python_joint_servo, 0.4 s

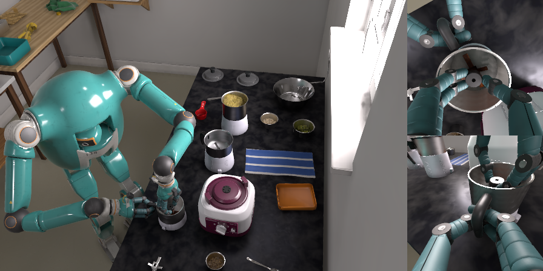R joints 48 43 -36 113 -117 37 -105, 498 14 48, 37 83 -41, 91 -41 -1, 0, tips 0 3 141, 12 -3 143, -12 -2 144. L joints 92 32 -50 77 -111 104 158, 563 52 79, -1 0 -100, -16 99 0, 21, tips 0 19 145, 12 -20 147, -12 -19 146. Torso joints 402. Base. Camera 1322 -363 1244, -57 45 -69, 66 75 -6
right.servo_j([0.834, 0.751, -0.637, 1.966, -2.048, 0.640, -1.835])
right.gripper.move(0.000)
right.move_thumb(0.000, 0.003, 0.141)
right.move_index(0.012, -0.003, 0.143)
right.move_middle(-0.012, -0.002, 0.144)
left.servo_j([1.612, 0.560, -0.868, 1.352, -1.929, 1.809, 2.750])
left.gripper.move(0.021)
left.move_thumb(0.000, 0.019, 0.145)
left.move_index(0.012, -0.020, 0.147)
left.move_middle(-0.012, -0.019, 0.146)
torso.move(0.402)
base.move(0.000, 0.000, 0.000)

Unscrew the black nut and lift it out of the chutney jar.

right.servo_j([0.833, 0.752, -0.636, 1.968, -2.050, 0.641, -1.833])
right.move_thumb(0.000, 0.026, 0.123)
right.move_index(0.012, -0.021, 0.132)
right.move_middle(-0.012, -0.024, 0.129)
left.servo_j([1.628, 0.571, -0.893, 1.354, -1.906, 1.796, 2.507])
left.gripper.move(0.029)
left.move_thumb(0.000, 0.023, 0.145)
left.move_index(0.012, -0.024, 0.147)
left.move_middle(-0.012, -0.023, 0.146)
